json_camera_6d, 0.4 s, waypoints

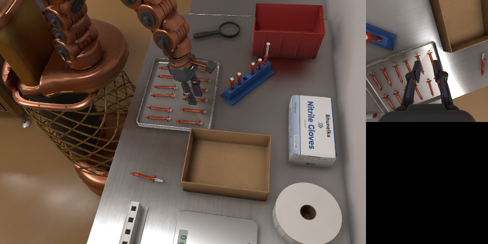R 36 -79 1025, 30 70 65, -46 70 -54, 28. Camera 932, -9 -55 -83
{"arm": {"position": [0.036, -0.079, 1.025], "rotation": [0.836, 0.136, -0.531, -0.460, 0.701, -0.545], "gripper": 0.028}}

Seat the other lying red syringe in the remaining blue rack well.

{"arm": {"position": [-0.058, 0.050, 0.970], "rotation": [0.929, 0.340, -0.146, -0.362, 0.752, -0.551], "gripper": 0.028}}
